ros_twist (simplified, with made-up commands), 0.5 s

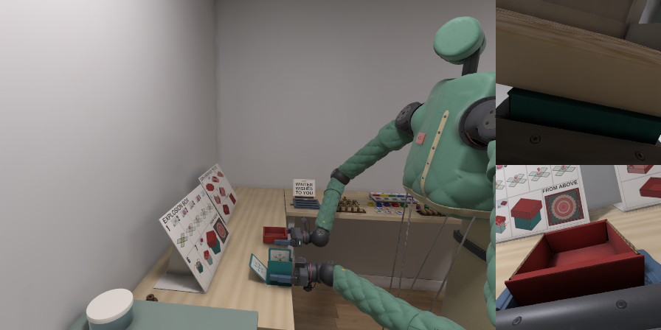R 683 -164 872, 100 4 0, 4 -100 0, 101. L 693 116 885, 100 -1 0, 1 100 0, 90. Base. Camera 697 942 1457, 11 -97 -20, -99 -12 0

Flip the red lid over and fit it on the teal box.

right_twist: {linear: {x: 0.029, y: 0.093, z: 0.164}, angular: {x: -1.05, y: -0.21, z: 0.61}}
right_gripper: {position: 0.098}
left_twist: {linear: {x: 0.000, y: -0.001, z: 0.000}, angular: {x: 0.00, y: 0.00, z: 0.00}}
left_gripper: {position: 0.090}
cmd_vel: {linear: {x: 0.000, y: 0.000}, angular: {z: 0.000}}
